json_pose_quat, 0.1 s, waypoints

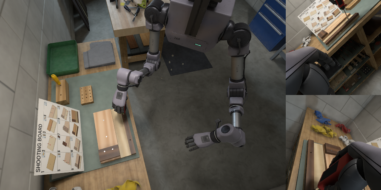R 486 -227 203, 4 1 -100, 99 14 4, 36, tips 13 21 124, 23 71 125, 5 72 125, -13 71 122, -32 65 110. L 489 249 162, 0 0 -100, -47 88 0, 88, tips 15 5 124, 25 -98 126, 5 -98 125, -15 -99 122, -38 -94 107. Base. Camera 831 33 1109, -46 -18 -87, -40 92 2
{"right": {"position": [0.486, -0.227, 0.203], "rotation": [0.011, 0.655, 0.756, 0.017], "gripper": 0.036, "thumb": [0.013, 0.021, 0.124], "index": [0.023, 0.071, 0.125], "middle": [0.005, 0.072, 0.125], "ring": [-0.013, 0.071, 0.122], "little": [-0.032, 0.065, 0.110]}, "left": {"position": [0.489, 0.249, 0.162], "rotation": [0.000, 0.241, -0.971, 0.001], "gripper": 0.088, "thumb": [0.015, 0.005, 0.124], "index": [0.025, -0.098, 0.126], "middle": [0.005, -0.098, 0.125], "ring": [-0.015, -0.099, 0.122], "little": [-0.038, -0.094, 0.107]}, "base": [0.000, 0.000, 0.000]}

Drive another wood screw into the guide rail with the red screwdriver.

{"right": {"position": [0.481, -0.227, 0.190], "rotation": [0.004, 0.656, 0.755, 0.011], "gripper": 0.021, "thumb": [0.019, 0.058, 0.111], "index": [0.021, 0.050, 0.119], "middle": [0.005, 0.059, 0.122], "ring": [-0.013, 0.065, 0.120], "little": [-0.031, 0.066, 0.110]}, "left": {"position": [0.488, 0.249, 0.161], "rotation": [0.001, 0.239, -0.971, 0.000], "gripper": 0.087, "thumb": [0.015, 0.003, 0.125], "middle": [0.005, -0.099, 0.126], "little": [-0.039, -0.096, 0.106]}}
